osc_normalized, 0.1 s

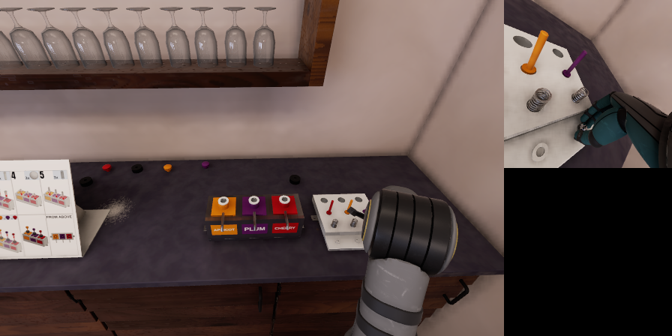R 447 -264 25, 0 0 -100, 50 -87 0, 14, tips 12 25 105, 18 53 105, 4 51 106. Base. Camera 25 156 662, 78 -3 -63, -4 -100 0

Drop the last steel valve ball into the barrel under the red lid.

[0.000, 0.000, 0.000, 0.000, 0.000, 0.000, 1.00, 0.000, 0.000, 0.000, 0.000, -0.006, 0.000, 0.000, -0.008, 0.000, 0.000, 0.000, 0.000]
